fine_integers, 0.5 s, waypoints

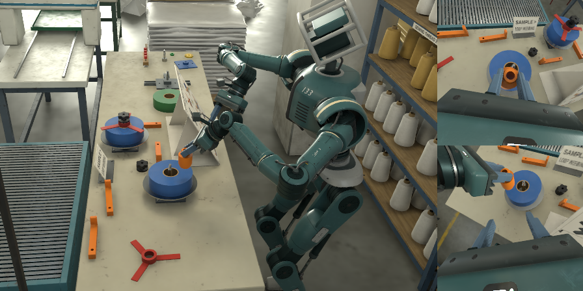R 424 37 262, 49 40 -78, 61 -79 -2, 66. L 547 130 218, 65 -28 -70, -39 -92 0, 29. Base. Camera 683 1531 1139, -15 -83 -54, -99 14 6
42389,3694,26216,-26160,-8888,-9113,6569,54698,13021,21794,27131,-5443,11279,2911,0,0,0

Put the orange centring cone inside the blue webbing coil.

37884,928,29560,-26199,-8896,-9040,6569,54054,10914,22226,27075,-5484,11116,1976,16,-17,0
